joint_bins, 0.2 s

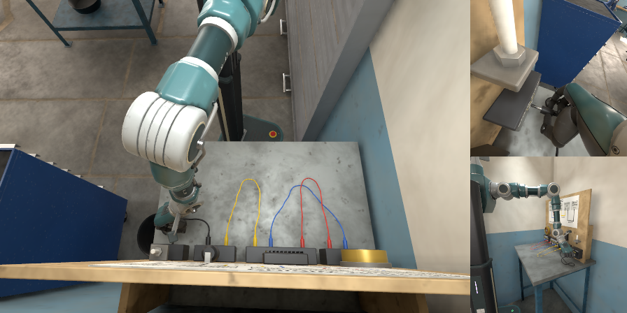R joints -9 96 -87 93 42 -26 -139, -16 -642 869, 24 -27 -93, -95 -26 -17, 3, tips 18 34 106, 19 58 107, 6 45 62, -10 43 56, -22 42 50. Torso joints 867. Base. Camera 232 -627 1705, -18 32 -93, 93 36 -5

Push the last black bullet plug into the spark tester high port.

128 128 128 127 129 128 126 0 128 128 128 128 128 128 128 128 128 128 128 128 128 128 128 128 128 128 128
